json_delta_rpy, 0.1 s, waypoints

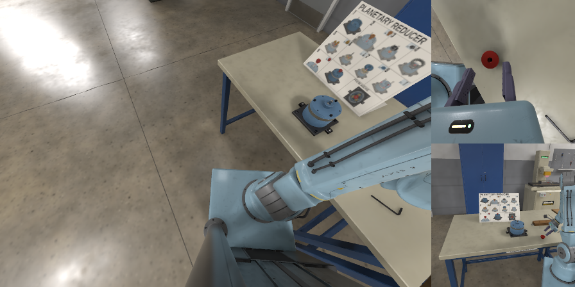R 199 -282 919, 59 15 -79, 25 -97 0, 52. Camera 2 188 1428, 43 3 -90, 6 -100 0

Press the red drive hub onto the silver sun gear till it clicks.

{"arm": {"position": {"x": -3.1, "y": -0.3, "z": -1.6}, "rotation": {"roll": 0.2, "pitch": -0.6, "yaw": 1.0}}}
